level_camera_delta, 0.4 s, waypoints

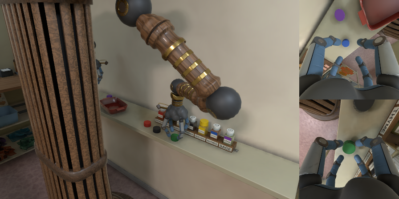R 152 627 1003, 0 100 0, 94 0 33, 59, tips 0 -39 179, 41 0 179, 0 40 179, -41 0 178. L -443 496 1570, 1 100 0, 77 0 -64, 75, tips 0 47 179, 47 0 179, 0 -47 179, -47 0 179. Base. Camera 1531, 0 39 92, 100 -1 0

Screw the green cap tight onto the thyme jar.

R500515500500500500485t500508500i494500500m500492500r506500500 L500500500500501498500t500500500i500500500m500500500r500500500 B500500500
